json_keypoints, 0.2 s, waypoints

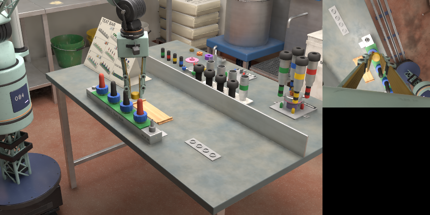R 851 -94 201, 1 0 -100, -88 -48 -1, 32. Base. Camera 1571 -1433 939, -36 80 -47, 91 41 0
{"arm": {"points": [850.3, -93.9, 320.8, 874.0, -81.3, 201.0, 828.6, -106.0, 200.6]}, "base": [0.0, 0.0, 0.000]}

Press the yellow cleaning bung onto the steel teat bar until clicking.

{"arm": {"points": [797.6, -59.5, 328.5, 813.2, -44.9, 208.6, 783.1, -73.8, 208.4]}, "base": [-0.1, 0.1, 0.000]}
